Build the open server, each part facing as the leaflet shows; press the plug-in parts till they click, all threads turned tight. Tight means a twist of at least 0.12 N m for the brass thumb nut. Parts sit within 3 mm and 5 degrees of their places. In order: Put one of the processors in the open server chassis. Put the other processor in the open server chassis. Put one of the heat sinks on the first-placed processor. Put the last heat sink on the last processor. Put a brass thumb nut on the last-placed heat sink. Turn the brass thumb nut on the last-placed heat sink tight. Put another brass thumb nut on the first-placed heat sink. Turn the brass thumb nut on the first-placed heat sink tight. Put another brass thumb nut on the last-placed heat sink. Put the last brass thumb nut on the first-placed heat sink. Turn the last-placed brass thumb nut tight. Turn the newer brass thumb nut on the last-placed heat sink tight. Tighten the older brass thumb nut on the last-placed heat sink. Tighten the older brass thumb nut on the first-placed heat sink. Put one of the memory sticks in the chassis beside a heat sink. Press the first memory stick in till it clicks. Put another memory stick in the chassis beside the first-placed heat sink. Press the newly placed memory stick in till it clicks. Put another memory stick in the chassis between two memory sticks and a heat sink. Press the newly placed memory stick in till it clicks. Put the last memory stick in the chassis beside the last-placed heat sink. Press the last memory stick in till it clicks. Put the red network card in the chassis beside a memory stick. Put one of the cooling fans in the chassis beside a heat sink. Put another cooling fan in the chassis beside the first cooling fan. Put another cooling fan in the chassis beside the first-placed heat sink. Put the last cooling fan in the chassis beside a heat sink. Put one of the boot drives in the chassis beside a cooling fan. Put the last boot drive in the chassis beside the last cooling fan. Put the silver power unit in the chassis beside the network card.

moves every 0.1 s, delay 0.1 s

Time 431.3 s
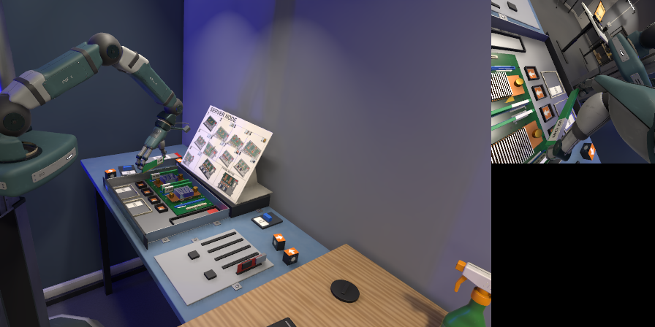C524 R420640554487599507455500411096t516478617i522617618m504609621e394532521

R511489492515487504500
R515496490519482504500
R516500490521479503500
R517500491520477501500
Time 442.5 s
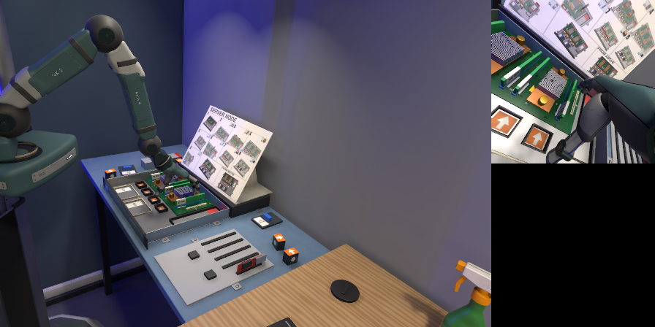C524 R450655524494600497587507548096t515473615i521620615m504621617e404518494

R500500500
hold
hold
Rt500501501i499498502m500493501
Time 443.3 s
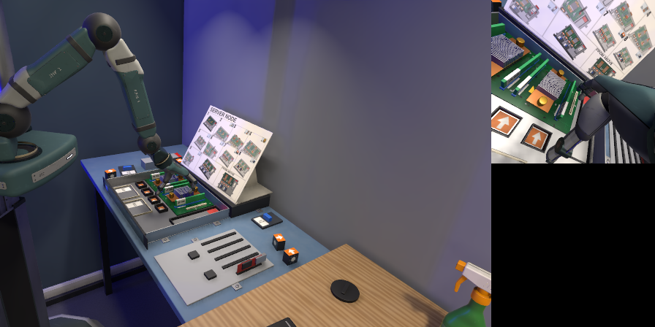C524 R450655524494600497587507548094t515480620i517612621m505567609e404518494

Rt500506502m501488476
Rt499503501
Rm500499497
R501499498500501500500t499508501i500494501
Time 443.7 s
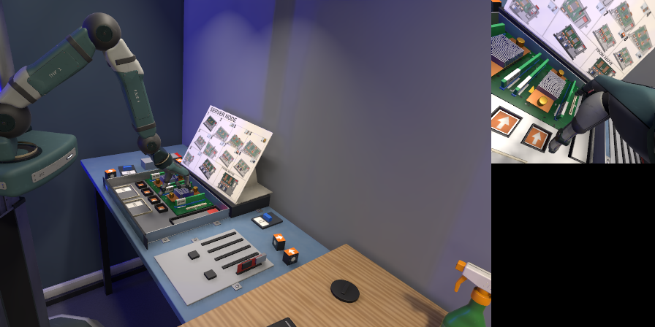C524 R450655524494600497587507548071t516488623i515604624m506544576e404518494

R506493493502505500500t500513501i500487501
R512487486504509500500t500514501i500488501m500500499
R518490479505513499500i500492499
R522496474506515499500i500492499
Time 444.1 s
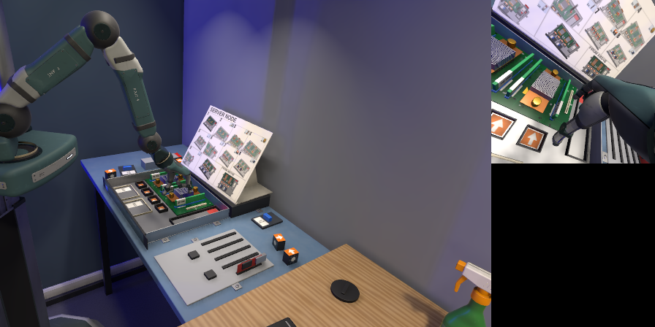C524 R453652520494600501592505540051t515501625i515590626m506544574e404516490

R525500472507517499500i500490499
R525500471508517498500t500502498i500488500
R525500470508517498500t500508499i500488500
R525500470508517498500t500511500i500488500
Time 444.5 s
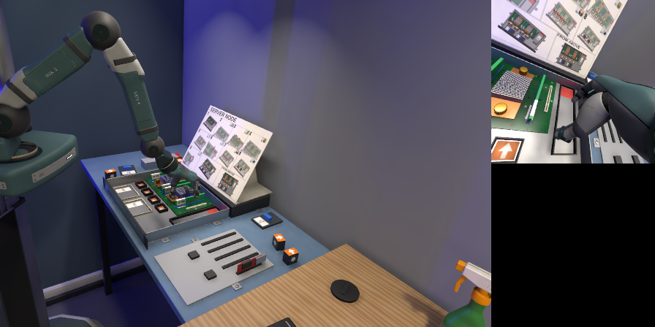C524 R463652509498599513599500516040t515506625i515578625m506544574e408518483

R525501469508517498500t500511500i500489500
R526501469508517497500t500510500i500495500
R526500469508516497500t500510500i500496500
R526500468508516497500t500510500
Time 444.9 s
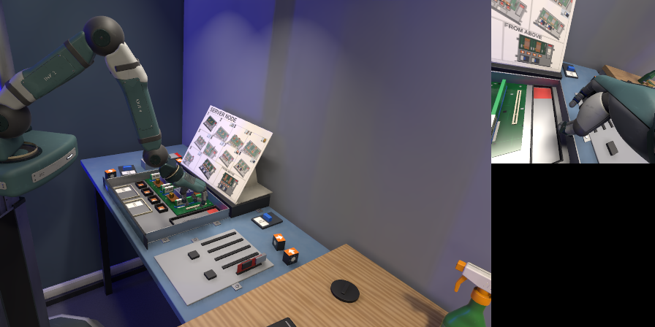C524 R474652497506597524599496490021t515519624i515567625m506544574e412521476

R526500467509516496500t500501499i500496499
R526500467509516496500t500506499i501491498m500500498
R527501467509516496500t500502500i500498500m500500501
R528501466509516496500t501509499i501494499m500500499
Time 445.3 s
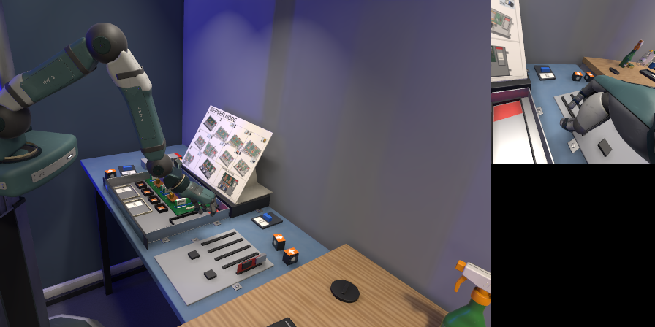C524 R485652484518592533594494466011t515526624i516560624m506544573e417525469

R527501466509516496500t500502500i499505501m500500501
R528500466510515495500
R528501465510515494500t499498501i499505501
R529501464510515494500
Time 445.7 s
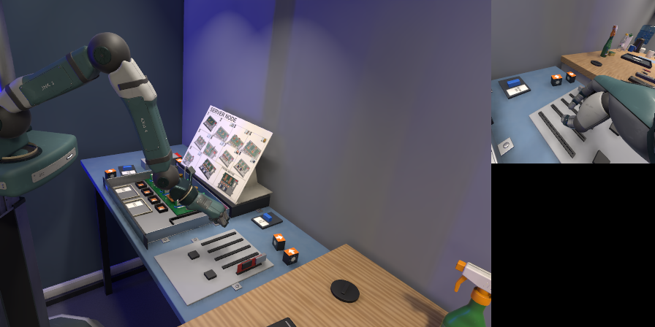C524 R499652468535584541581494442010t516529624i515564625m506544574e420530462

R529501464510515494500
R530502463510514494500
R530505463510514493500
R528510465510513493500
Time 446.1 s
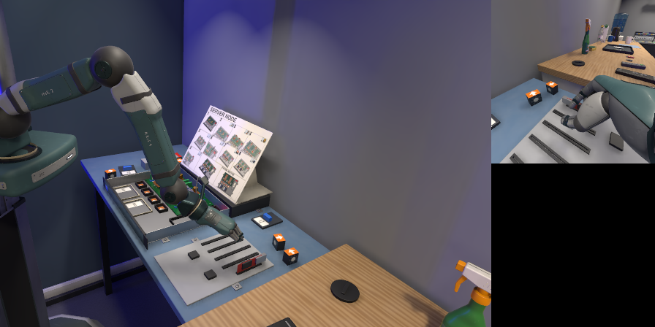C524 R511652455550575544569497427010t515529625i515564625m506544574e424538454

R520520474508510495500
R512527484504506497500
R505520492
R501507497500501499500
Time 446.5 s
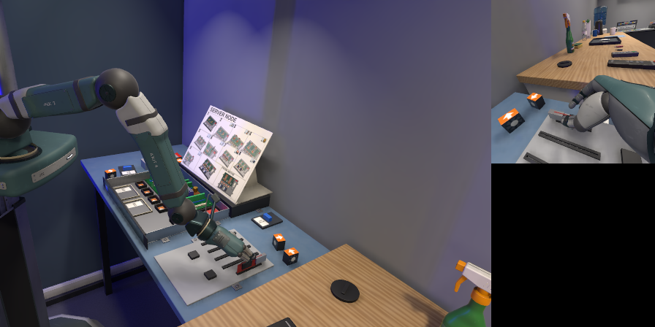C524 R518661446559567544559500419010t515529625i515564625m506544574e428550451

hold
hold
hold
hold
hold
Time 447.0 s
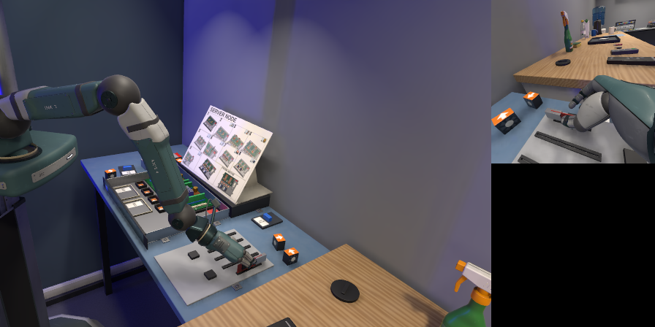C524 R518661445560567544559500419010t515529625i515564625m506544574e428550450

R499500499499500501500
R498501498
hold
R500503500
R500508500
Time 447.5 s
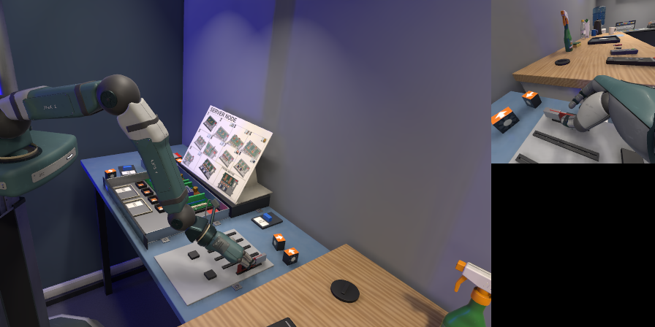C524 R518661445559568543559500419010t515529625i515564625m506544574e428550450

R500513500
R500509500
R500503500
hold
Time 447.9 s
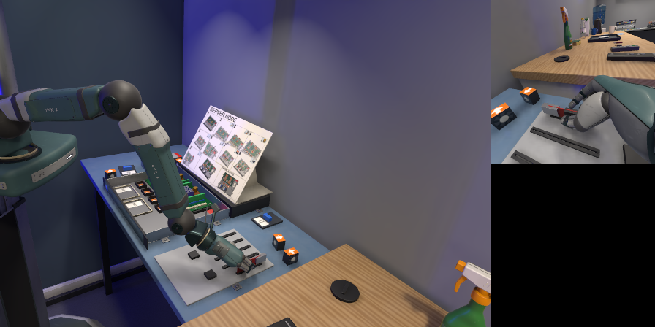C524 R518665445559568543559500419010t515529625i515564625m506544574e429553450

hold
hold
Rt500502500i500499500
Rt500506500i500495500
Rt500506500
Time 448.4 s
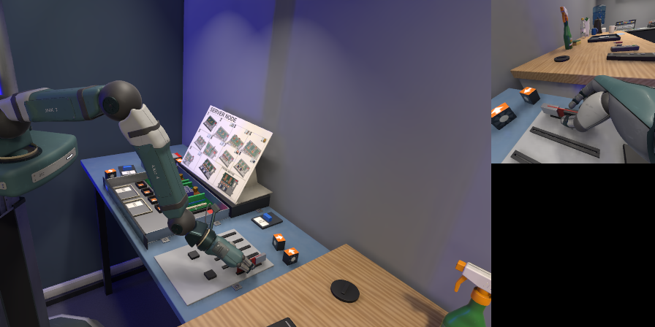C524 R518665445559568543559500419008t515531625i515563625m506544574e429553450

Rt500506500i501495500
Rt500501500i501495500
Rt500500499i501495500
Ri500495500
